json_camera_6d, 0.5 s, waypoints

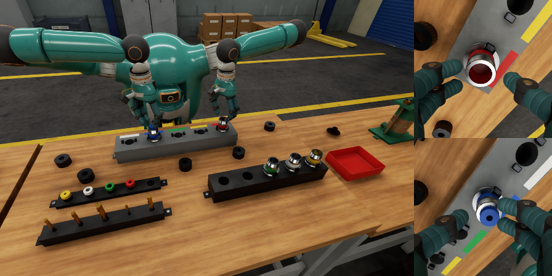R -197 -57 692, -3 76 64, -83 -38 41, 29, tips 0 -24 146, 12 22 147, -12 22 147. L 61 -91 780, -1 77 64, -70 -46 54, 42, tips 0 30 145, 12 -29 146, -12 -29 147. Base. Camera 549, 3 -78 -63
{"right": {"position": [-0.197, -0.057, 0.692], "rotation": [-0.557, 0.523, -0.646, -0.830, -0.377, 0.410], "gripper": 0.029, "thumb": [0.000, -0.024, 0.146], "index": [0.012, 0.022, 0.147], "middle": [-0.012, 0.022, 0.147]}, "left": {"position": [0.061, -0.091, 0.780], "rotation": [-0.713, 0.438, -0.548, -0.701, -0.461, 0.544], "gripper": 0.042, "thumb": [0.000, 0.030, 0.145], "index": [0.012, -0.029, 0.146], "middle": [-0.012, -0.029, 0.147]}, "base": [0.000, 0.000, 0.000]}

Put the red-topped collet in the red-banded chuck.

{"right": {"position": [-0.235, 0.098, 0.606], "rotation": [-0.440, 0.556, -0.705, -0.898, -0.298, 0.325], "gripper": 0.029, "thumb": [0.000, -0.023, 0.146], "index": [0.012, 0.022, 0.147], "middle": [-0.012, 0.022, 0.147]}, "left": {"position": [0.061, -0.090, 0.780], "rotation": [-0.712, 0.440, -0.547, -0.702, -0.461, 0.543], "gripper": 0.042, "thumb": [0.000, 0.030, 0.146], "index": [0.012, -0.029, 0.146], "middle": [-0.012, -0.028, 0.147]}, "base": [0.000, 0.000, 0.000]}
